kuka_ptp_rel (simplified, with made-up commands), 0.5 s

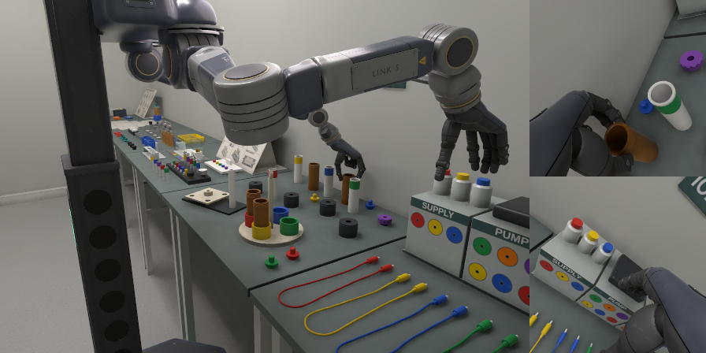R joints 91 80 -74 75 88 -68 -21, 451 -572 1063, 0 0 -100, 100 0 0, 96, tips 15 -12 123, 21 106 124, 4 106 125, -13 107 122, -28 104 102. L joints -4 74 -98 28 94 -35 -8, 681 -47 875, 0 0 -100, -79 62 0, 34, tips 15 -23 124, 24 -72 125, 6 -72 125, -10 -40 61, -21 -40 55. Torso joints 638. Base. Camera -179 -942 1245, 48 83 -29, 86 -51 -1

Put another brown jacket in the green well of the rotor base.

R: PTP_REL {A1 0.11, A2 -0.05, A3 0.01, A4 0.09, A5 0.01, A6 0.00, A7 -0.04}
L: PTP_REL {A1 7.11, A2 10.88, A3 -9.55, A4 22.02, A5 -6.64, A6 -1.74, A7 23.71}
L: GRIP(19.2)
L: SET_ring({ring_x 0.1, ring_y -0.9, ring_z -3.1})
L: SET_little({little_x -0.7, little_y -0.6, little_z -2.8})
